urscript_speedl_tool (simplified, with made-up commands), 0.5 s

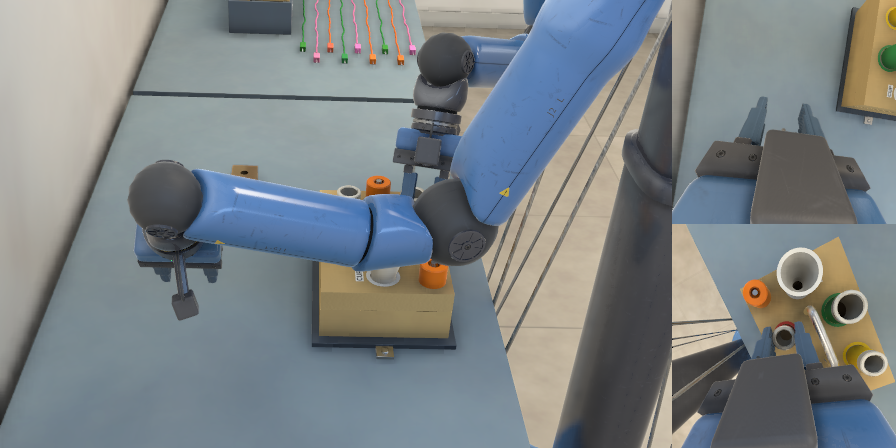R 145 691 1049, -12 88 -46, -97 0 24, 31. L -157 676 896, -1 82 57, 100 0 2, 46. Base. Camera 827, 2 56 83, 100 -4 0

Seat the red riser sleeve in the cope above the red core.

right: speedl(in_tool([-0.010, 0.001, 0.019, 0.02, -0.01, -0.01]), a=5)
right: rq_move(254)
left: speedl(in_tool([0.000, 0.000, 0.000, 0.00, 0.00, 0.00]), a=5)
left: rq_move(129)
set_base([0.000, 0.000, 0.000])
